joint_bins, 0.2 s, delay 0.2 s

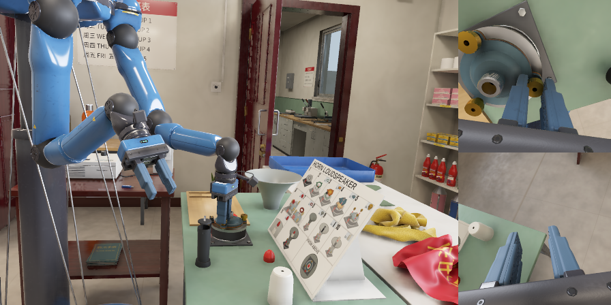R joints 25 -12 135 -10 -78 -160, 431 -421 276, 57 -45 -69, -69 -71 -11, 35. L joints -32 29 59 0 -89 -166, 527 -59 84, 0 0 -100, -31 -95 0, 19. Torso joints 747. Base. Camera 641 -1115 493, -10 98 -18, 99 11 5

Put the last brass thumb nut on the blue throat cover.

128 128 128 128 128 128 96 128 128 128 128 128 128 93 128 128 128 128
